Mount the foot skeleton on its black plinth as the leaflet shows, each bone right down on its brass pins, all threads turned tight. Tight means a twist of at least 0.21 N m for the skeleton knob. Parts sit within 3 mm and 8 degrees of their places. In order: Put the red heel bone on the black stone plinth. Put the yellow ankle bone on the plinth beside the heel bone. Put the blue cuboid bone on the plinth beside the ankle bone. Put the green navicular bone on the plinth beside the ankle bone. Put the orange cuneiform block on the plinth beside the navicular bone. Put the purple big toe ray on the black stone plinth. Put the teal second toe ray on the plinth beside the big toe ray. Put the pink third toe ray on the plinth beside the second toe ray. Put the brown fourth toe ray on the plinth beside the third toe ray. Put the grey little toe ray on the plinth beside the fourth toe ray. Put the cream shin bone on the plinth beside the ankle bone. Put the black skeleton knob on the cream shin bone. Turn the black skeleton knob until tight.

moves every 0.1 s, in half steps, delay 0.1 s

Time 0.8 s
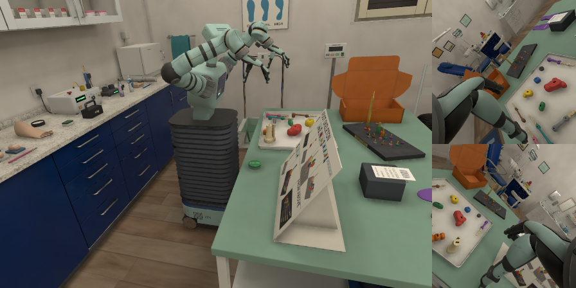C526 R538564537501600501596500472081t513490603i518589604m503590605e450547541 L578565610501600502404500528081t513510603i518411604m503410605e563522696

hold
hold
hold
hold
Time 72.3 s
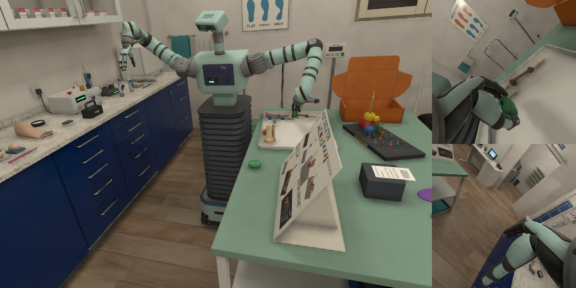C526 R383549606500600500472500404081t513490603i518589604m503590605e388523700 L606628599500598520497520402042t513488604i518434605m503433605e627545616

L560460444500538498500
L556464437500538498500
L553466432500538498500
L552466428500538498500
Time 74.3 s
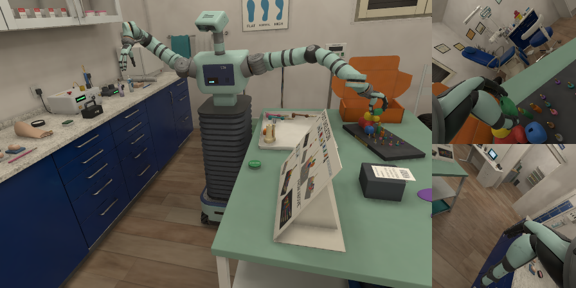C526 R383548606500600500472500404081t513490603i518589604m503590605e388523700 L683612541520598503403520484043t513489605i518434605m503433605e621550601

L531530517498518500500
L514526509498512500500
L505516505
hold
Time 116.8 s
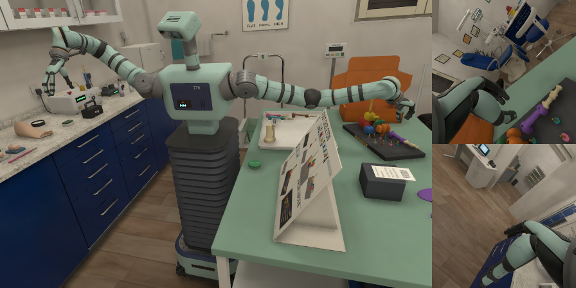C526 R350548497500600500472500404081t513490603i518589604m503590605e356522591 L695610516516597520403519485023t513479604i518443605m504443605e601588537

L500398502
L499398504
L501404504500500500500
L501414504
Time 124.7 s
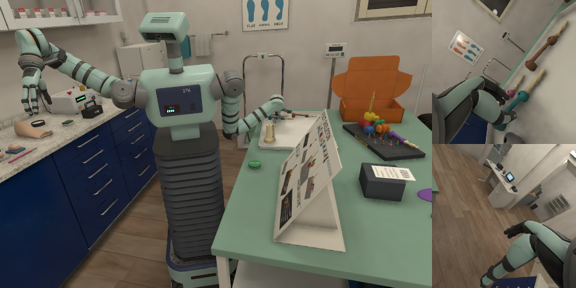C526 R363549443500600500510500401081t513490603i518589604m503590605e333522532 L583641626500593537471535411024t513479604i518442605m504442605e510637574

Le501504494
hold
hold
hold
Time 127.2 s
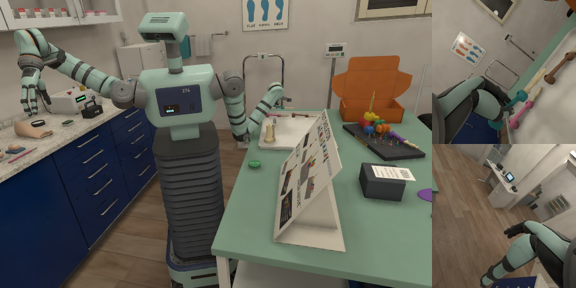C526 R362549443501600500510500401081t513490603i518589604m503590605e333522532 L583624626501593537471535411006t513470604i517452606m503451605e524639568

hold
hold
Le486494524
L508500500e466482560
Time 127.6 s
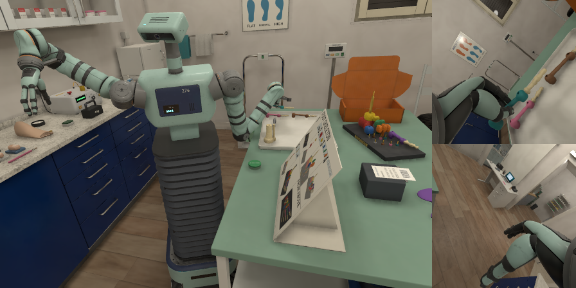C526 R363549443501600500510500401081t513490603i518589604m503590605e333522532 L583624626501593537471535411006t513470604i517452606m503451605e524639568

L504500501e452470583
Le453460590
Le457452587
Le464444584
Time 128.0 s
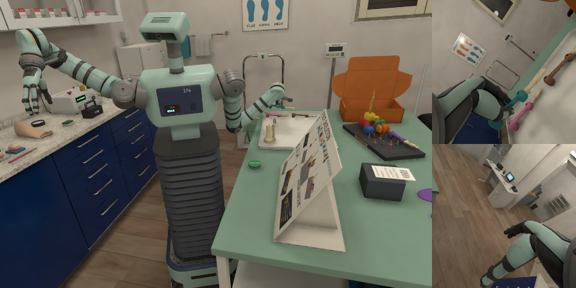C526 R363549443500600500510500401081t513490603i518589604m503590605e334522532 L584624626500593538471536411006t513470604i517452606m503451605e515633584

Le469436583
Le475426581
Le482416580
Le489420567
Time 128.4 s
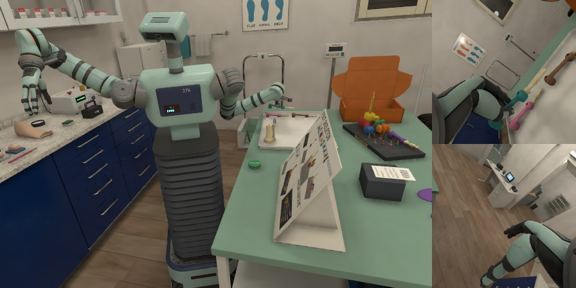C526 R363548443500600500510500401081t513490603i518589604m503590605e333522532 L583624626500593538471536411006t513470604i517452606m503451605e508619602

hold
Le497484512
hold
hold
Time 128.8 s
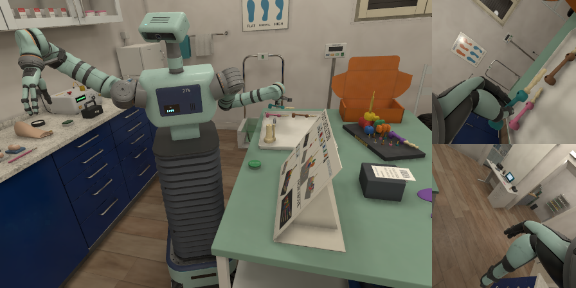C526 R363549443500600500510500401081t513490603i518589604m503590605e333522532 L583624627501593537471536411006t513470604i517452606m503451605e507608611

L511486488500506500500
L524476475500510500500
L540474460500514500500
L551476446500518500500
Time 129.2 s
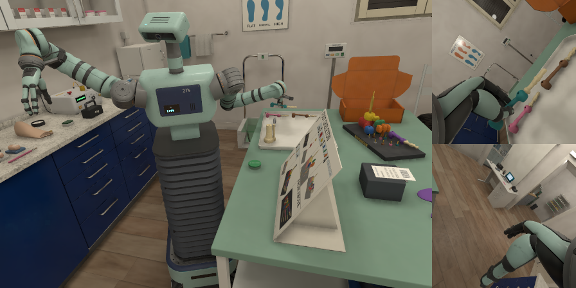C526 R363549443500600500510500401081t513490603i518589604m503590605e333522532 L587621623502593537467535413006t513470604i517452606m503451605e509608611

L562478436500520500500e566510489
L570480430500522500500e575506486
L570482426500524500500e576504483
L570484426500524500500e574498482
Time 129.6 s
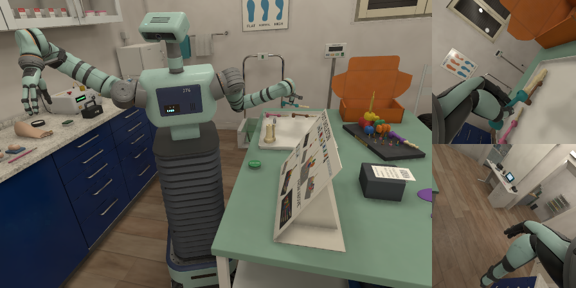C526 R363549443500600500510500401081t513490603i518589604m503590605e333522532 L601617608508593536453535419006t513470604i517452606m503451605e524611608

L570486426500524500500e572492482
L570486426500524500500e569484485
L570488426498524500500t502490497i500508497m500504498e567478485
L570490426498524498500e565472484
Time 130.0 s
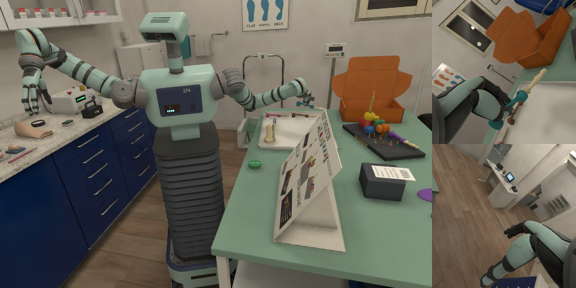C526 R363549443500600500510500401081t513490603i518589604m503590605e333522532 L617614592514593534439535429006t513470604i517452606m503451605e541610603

L570492426500524498500e563468484
L570492426498524500500e562464481
L570492426498524500500
L570494428498524498500
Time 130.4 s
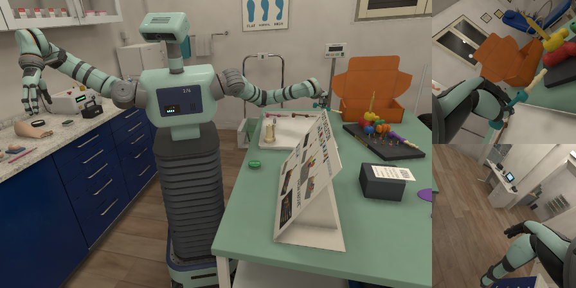C526 R363548443500600500510500401081t513490603i518589604m503590605e334523532 L633613575519593531428535440006t513470604i518453605m503452605e555603599

L570496428498526498500
L572496426498526500500e552458469
L570498426498524500500e549458466
L570500428498524498500
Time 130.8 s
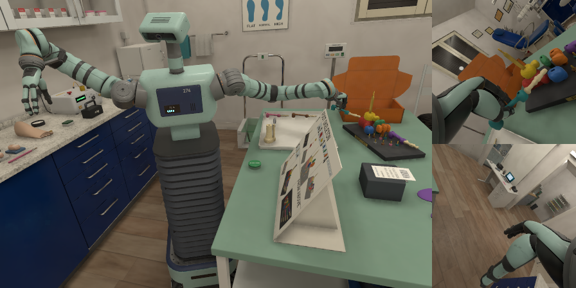C526 R363549443500600500510500401081t513490603i518589604m503590605e333523532 L649612559524593527418535454006t513470604i518453605m503452605e568595591

L570502428498526498500
L570506428498526498500
L570508428498526498500
L570510428498526500500
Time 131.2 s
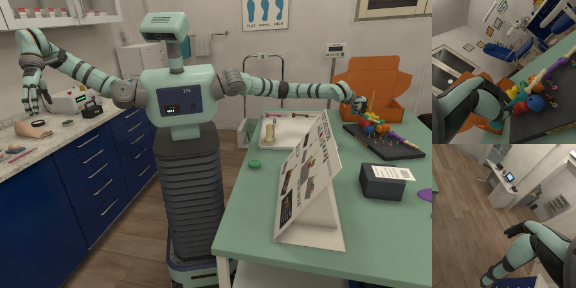C526 R364549443500600500510500401081t513490603i518589604m503590605e333522532 L665614542529593522411535470006t513470604i518453605m503452605e578588580

L570516430498524500500
L567520431498524498500
L559526438498524498500
L553530447498522498500
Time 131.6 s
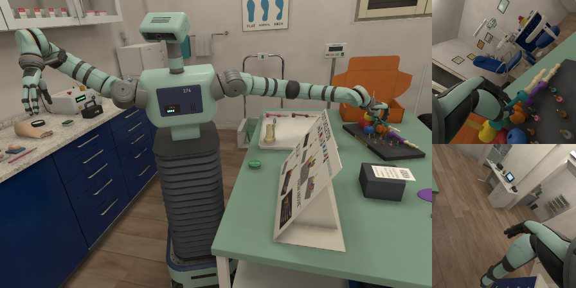C526 R364549443500600500510500401081t513490603i518589604m503590605e333522532 L681619526532593517407535486006t513471604i518453605m503452605e585584563

L540534462498518498500
L524536475498514500500
L511530486498512500500
L503522495498508498500
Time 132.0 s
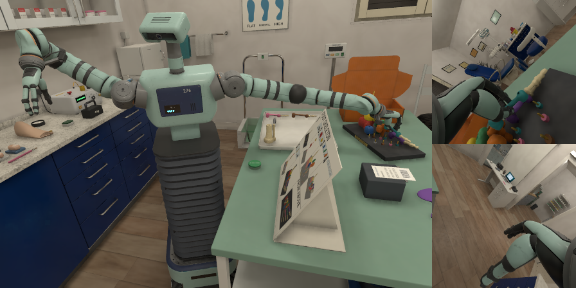C526 R364548443500600500510500401081t513490603i518589604m503590605e333522532 L689626518534593513406535497006t513471604i518453605m503452605e587585548

L500512500
hold
hold
hold
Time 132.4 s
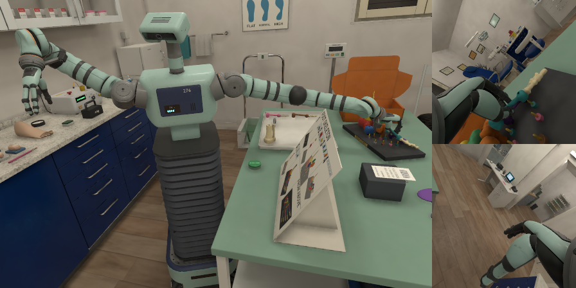C526 R364548443500600500510500401081t513490603i518589604m503590605e333522532 L690629517535593511407535499006t513471604i518453605m503452605e587587546

hold
L497496503
L497494505
hold
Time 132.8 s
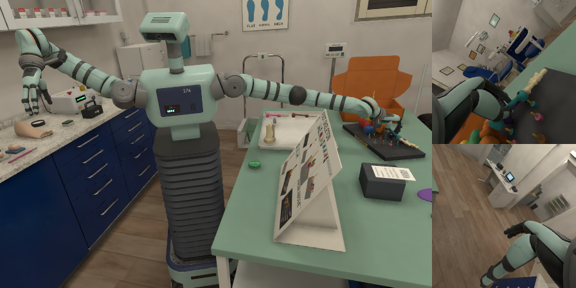C526 R364548443500600500510500401081t513490603i518589604m503590605e333522532 L689629518535593511407536499006t513471604i518453605m503452605e587587547

hold
hold
L498498502498500500500
L497502503496498499500
L499506504494496499500
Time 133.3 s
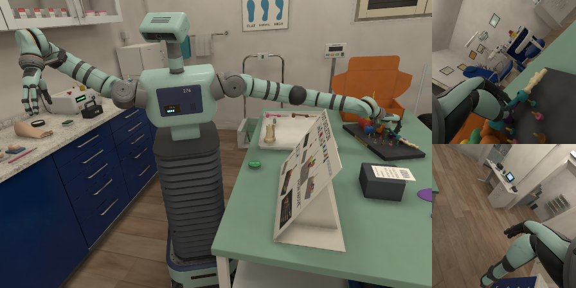C526 R364549443500600500510500401081t513490603i518589604m503590605e333522532 L689629518535593511407536498006t513471604i518453605m503452605e587587547

L501506504494496499500
L499506504496498499500
L498506502
L498506502t501489497m500503499
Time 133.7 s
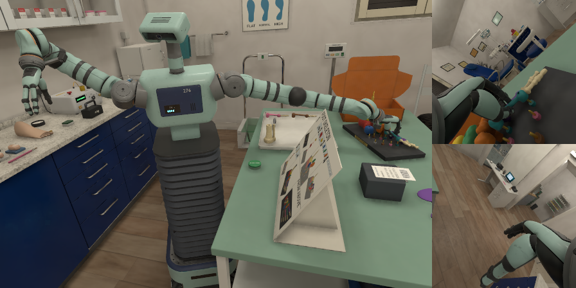C526 R364549443500600500510500401081t513490603i518589604m503590605e333522532 L690631518536593508407536495006t513471604i518453605m503452605e587588547

L500506502
L500504502
hold
hold
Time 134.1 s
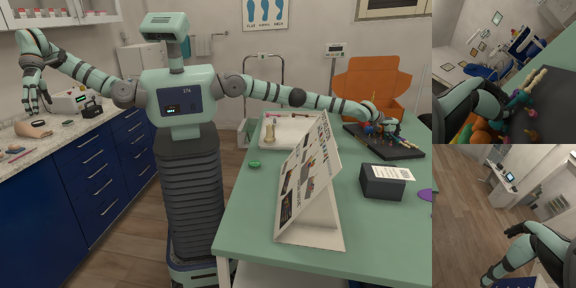C526 R364549443500600500510500401081t513490603i518589604m503590605e333522532 L690634518536593508407536495006t513470605i518453605m503451605e586589545

hold
L498496502
L498500502498500500500
L498504502
L498504502
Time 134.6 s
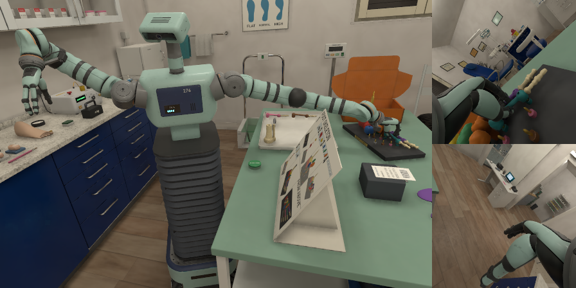C526 R364549443500600500510500401081t513490603i518589604m503590605e333522532 L690634518536593508407536495006t513470605i518453605m503451605e586589546

L498506502
L498504502
hold
hold
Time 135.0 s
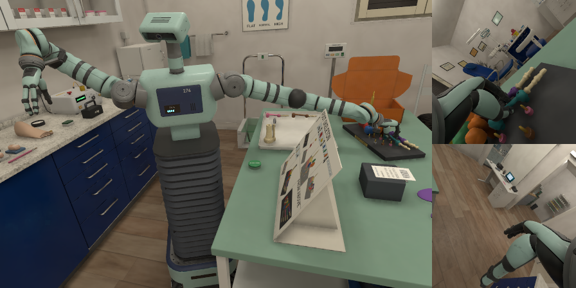C526 R363549443500600500510500401081t513490603i518589604m503590605e333522532 L689636518536593508407536495006t513470604i518452606m503451605e586590545

hold
Lt500495498i499505498m500502499
L500498502t500501500i500501500m500501500
Li500499500m500499500
Lt500501500i500498500m500498500
Lt500502500i500498500m500497500
Lt500503500i500497500m500497500
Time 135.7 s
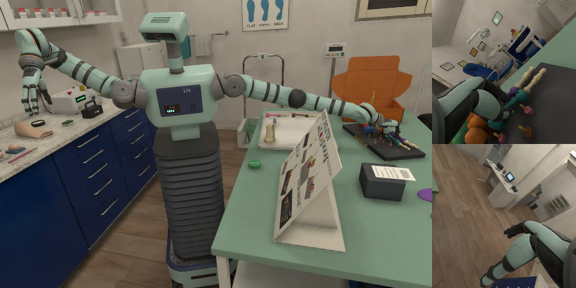C526 R364549443500600500510500401081t513490603i518589604m503590605e333522532 L690636518536593508407536495009t512472605i518450606m503450605e586590545

hold
Li500498500
L498496502
hold
L496490501
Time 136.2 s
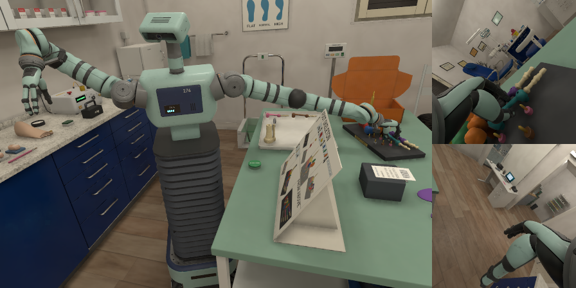C526 R364549443500600500510500401081t513490603i518589604m503590605e333522532 L690636518536593508407536495015t512474605i518447606m503447605e586590545

L492478500
L487466501
L484456500
L471452510500494500500t500505500i500495500m501495500e500478551
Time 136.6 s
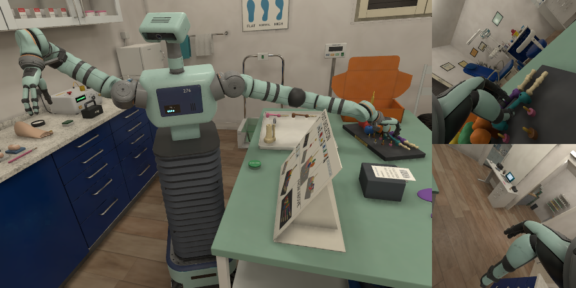C526 R364548443500600500510500401081t513490603i518589604m503590605e334522532 L688632518536593508407536495015t512474605i518447606m503447605e586589549

L452454530500486502500
L437462551500480502500
L427474567502478500500m500499500
L425484575502476500500
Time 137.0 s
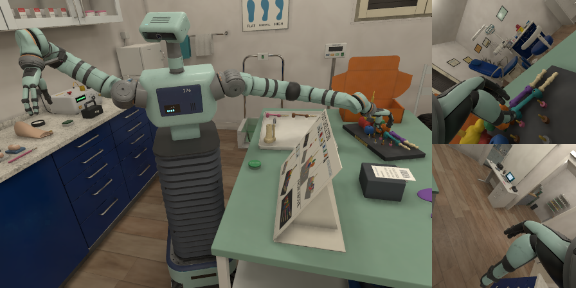C526 R364549443500600500510500401081t513490603i518589604m503590605e333522532 L679623523535593511408536486024t512479605i518443606m504442605e585586564

L427488578502472502500
L428490580502472502500
L428494580502474502500e459522562
L426494580502472502500e458520556
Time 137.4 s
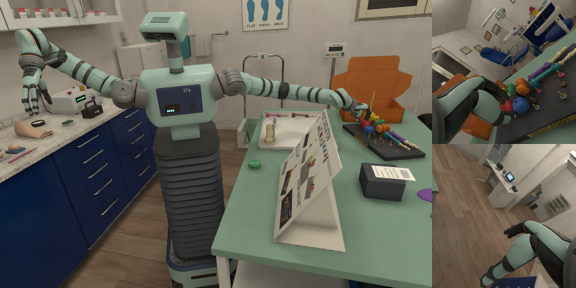C526 R363549443500600500510500401081t513490603i518589604m503590605e333522532 L662620540532593517412536470024t512479604i518442606m504442605e577590581

L426496580503472503500e456526547
L428498582503472503500
L430498582502472502500
L430500580502474502500
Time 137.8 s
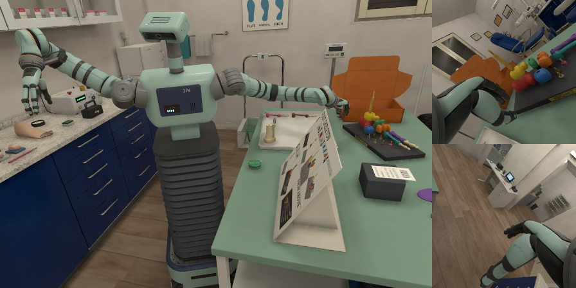C526 R363548443500600500510500401081t513490603i518589604m503590605e333522532 L646620558527593524419536453024t512479604i518442606m504442605e567595593

L428502580502474502500e443530534
L428502580502472502500e441528532
L430502580502472502500e438530527
L430502580503472503500e437528523
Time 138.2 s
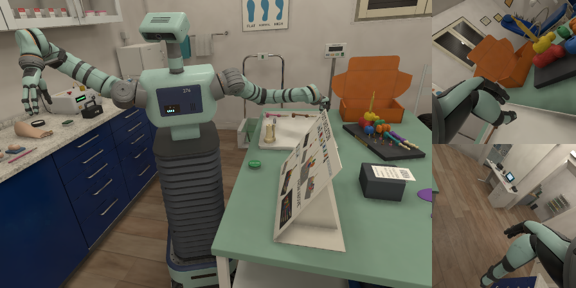C526 R363549443500600500510500401081t513490603i518589604m503590605e334523532 L629620578521593529431536437024t512479604i518442606m504442605e550603603

L430504580503472503500e433526522
L430504582502472502500e432524517
L430506580502474502500e431520515
L430508580502474502500e429512516
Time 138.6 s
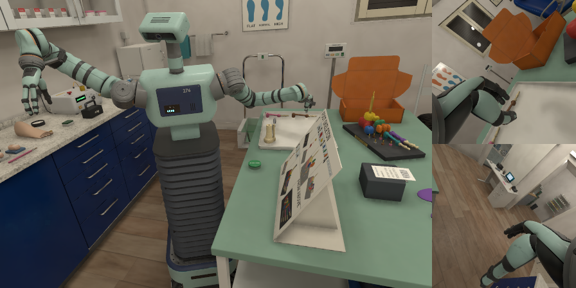C526 R363549443500600500510500401081t513490603i518589604m503590605e333522532 L615620593515593534443536426024t512479604i518442606m504442605e539606607

L430508582502472502500e430506517
L430508582501472504500e431502515
L432510581499472504500e431496515
L435512577500474502500
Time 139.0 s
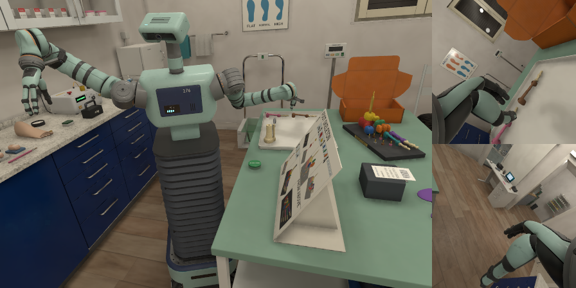C526 R363549443500600500510500401081t513490603i518589604m503590605e334523532 L599621611507593536458536417024t512479604i518442606m504442605e523607611

L440514572502476502500
L451512563502480502500
L462512551500484502500e461486508
L473514537500488500500e474486506
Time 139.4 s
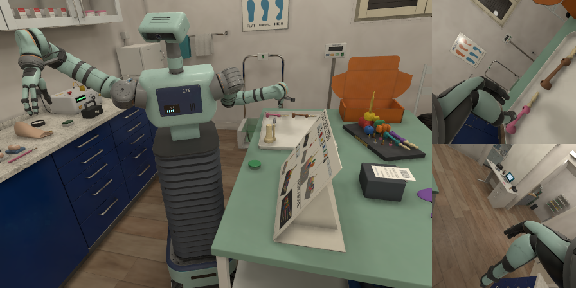C526 R363549443500600500510500401081t513490603i518589604m503590605e333522532 L585625628499593537474535410024t512479604i518442606m504442605e508604614

L484514523502492500500
L493508515
L497502505500498500500
hold
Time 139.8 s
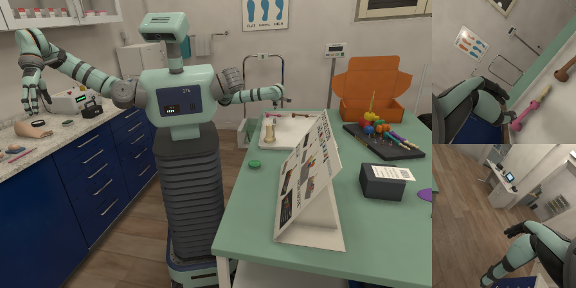C526 R363549443500600500510500401081t513490603i518589604m503590605e334523532 L581627633497593537478536409024t512479604i518442606m504442605e506603614

L502498498
hold
L502506500
L501518506
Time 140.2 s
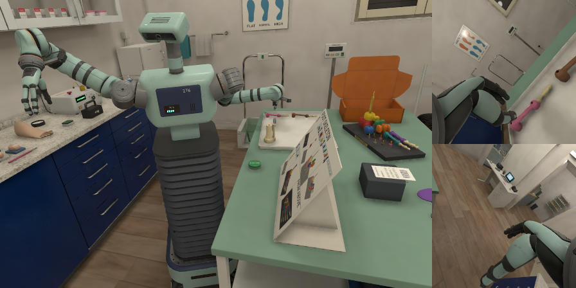C526 R363549443500600500510500401081t513490603i518589604m503590605e334523532 L581628633497593537479536409024t512479604i518442606m504442605e506603614

L502528511
L503536515
L503536515
L501532513
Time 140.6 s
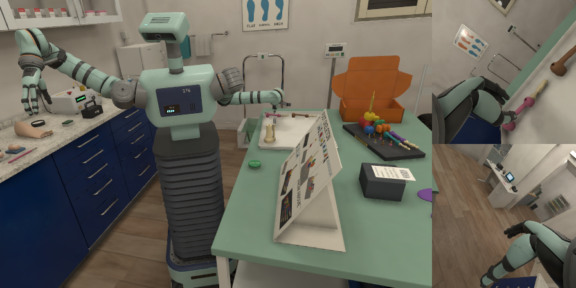C526 R363549443500600500510500401081t513490603i518589604m503590605e333523532 L581635636497593537479536409024t512479604i518442606m504442605e505603614

L500528510e499492504
L500522508
L501514506
L499508504
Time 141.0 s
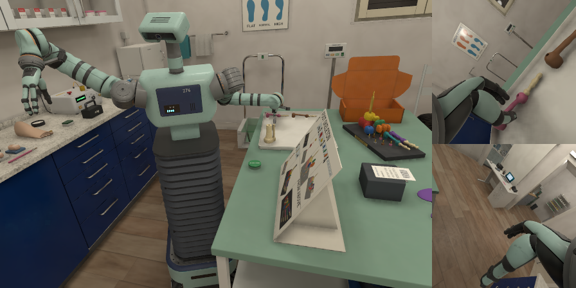C526 R363549443500600500510500401081t513490603i518589604m503590605e333522532 L581641638497593537479536409024t512479604i518442606m504442605e505602615

L500502502
hold
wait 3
L503500497
hold
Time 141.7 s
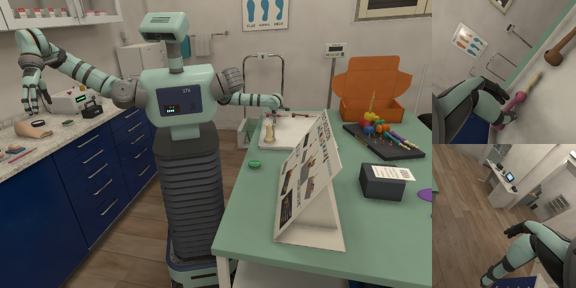C526 R363549443500600500510500401081t513490603i518589604m503590605e333522532 L581642639497593537479535409024t512479604i518442606m504442605e505602615

L503500497
hold
hold
L500498502t501498500i500504499m500502500
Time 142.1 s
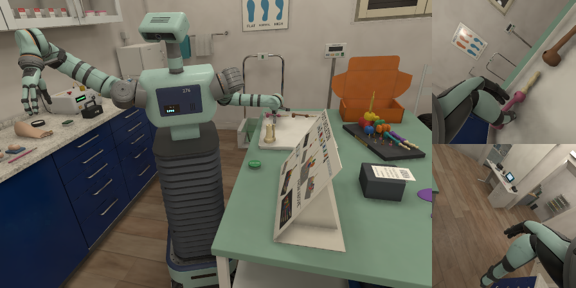C526 R363549443500600500510500401081t513490603i518589604m503590605e333522532 L582642638497593537479535409024t512478604i518442606m504442605e505602614

L499496504t501495500i500507499m500505500
Li500506500m500505500
L500498500t500496500i500504500m500505500
Lt500496500i500504500m500505500
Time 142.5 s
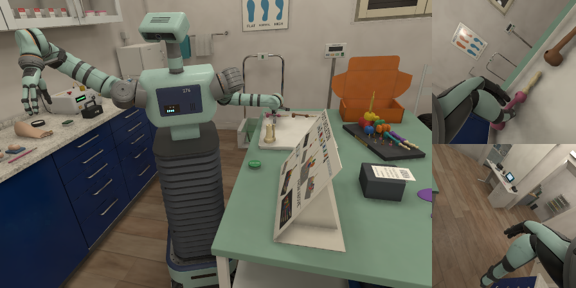C526 R363549443500600500510500401081t513490603i518589604m503590605e333522532 L581642639497593537479535409013t513474604i518448605m504448605e504602615

Lt500496500i500505500m500505500
Lt500496500i500505500m500505500
Lt500501500i500501500m500506500
Lt500497499i499502499m500501499
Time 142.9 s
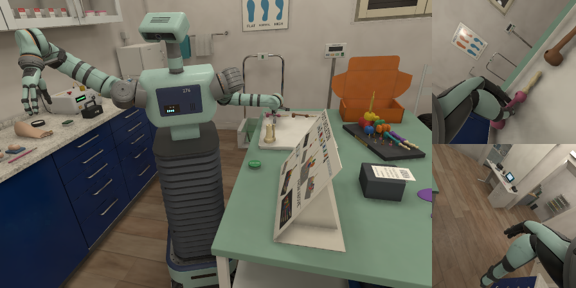C526 R363549443500600500510500401081t513490603i518589604m503590605e333522532 L581642639497593537479536409007t513472605i518452606m504452606e504602615

Lt501492497i499505498m500501498
Lt501487496i499507497m500502498
L500496500t501489496
L500486500
